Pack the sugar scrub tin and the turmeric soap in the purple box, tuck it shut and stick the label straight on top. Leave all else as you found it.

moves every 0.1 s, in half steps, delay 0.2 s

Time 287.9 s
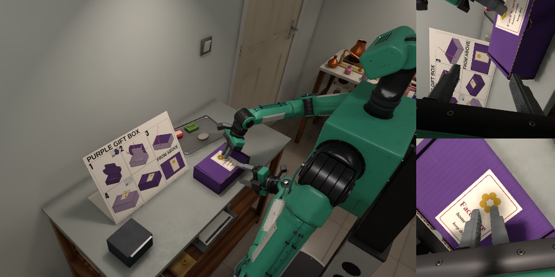C540 R540749510471595489465500593014e639702558 L549730465427531560524595480092e549726348

L494492485
R503502500 L498498497
R506490498
R516484491
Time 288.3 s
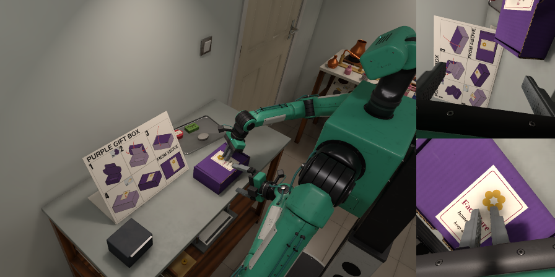C540 R540750510471595489464500593014e639702558 L546727458427531561524595480110e547722343

R529482479
R534494472
R528508477
R515516487
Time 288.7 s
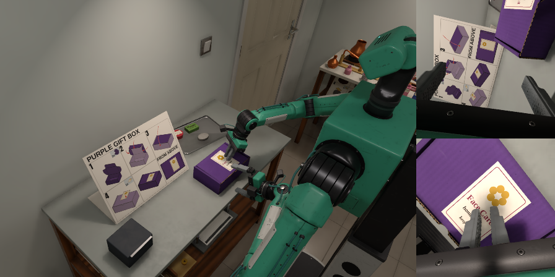C540 R543748508471595489465500594014e641702559 L545727459427531560524595480110e547722343

R506518495
R503514498
hold
hold
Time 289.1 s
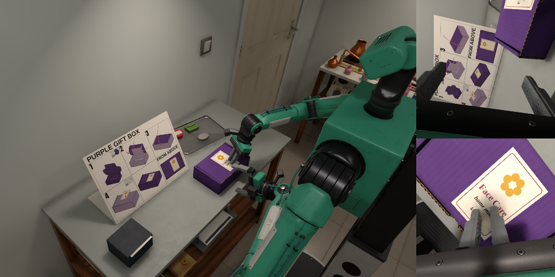C540 R547751505471595489465500593014e643704558 L545727459427531560524595480110e547722343

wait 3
L503498500
hold
L503500500
hold
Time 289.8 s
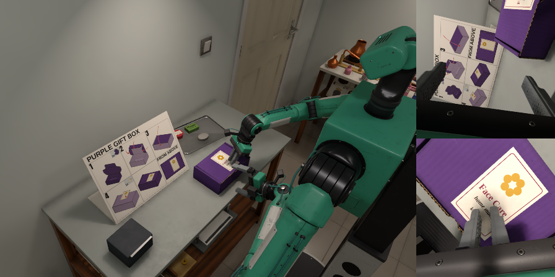C540 R547751505471595489464499593014e643704558 L546727459427531560524595480110e547722343

hold
R505486504
R509460509499500498540 L502498499
R520430525500500500540
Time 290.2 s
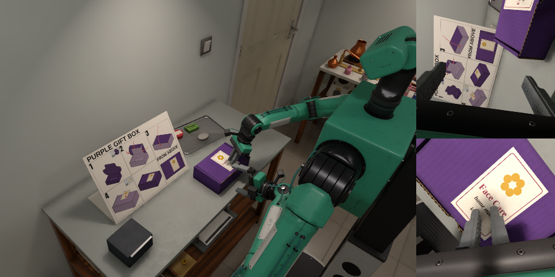C540 R547751505471595489464499593014e643704558 L546728459427531560524595480110e547722343

R535418541500500500540
R549422556500500500540
R556434566500500500540
R558444572500500500533
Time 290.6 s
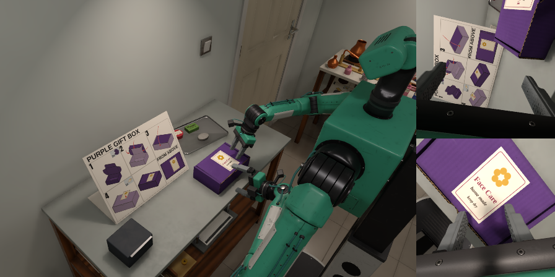C540 R551739510471595489465500594055e646699563 L546727459427531560524595480110e547722343

R556454570
R547468557
R534480540
R517490520
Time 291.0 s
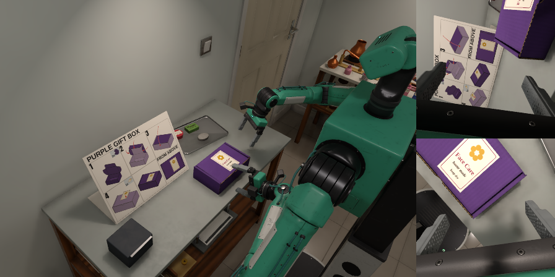C540 R563726525471595489465500594110e661689571 L546727459427531560524595480110e547722343

hold
hold
hold
R502498499
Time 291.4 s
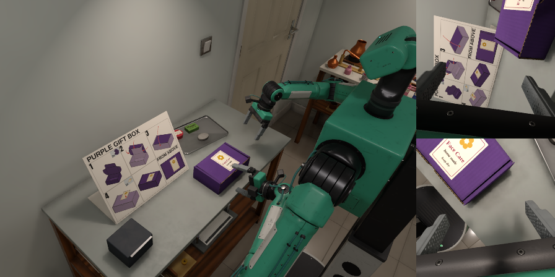C540 R567724530471595489465500594110e667686573 L546727459427531560524595480110e547722343

hold
hold
hold
hold
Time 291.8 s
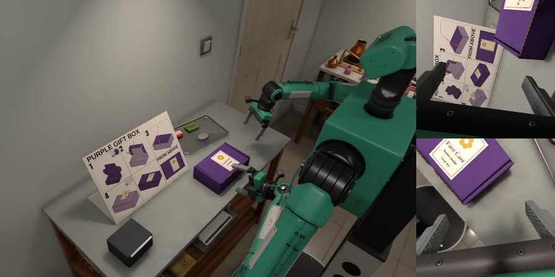C540 R567724530471595489465500594110e667686573 L546727459427531560524595480110e547722343

hold
hold
hold
hold
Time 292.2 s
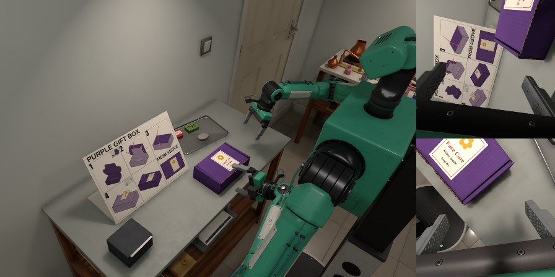C540 R567724530471595489465500594110e667686573 L546727459427531560524595480110e547722343

done
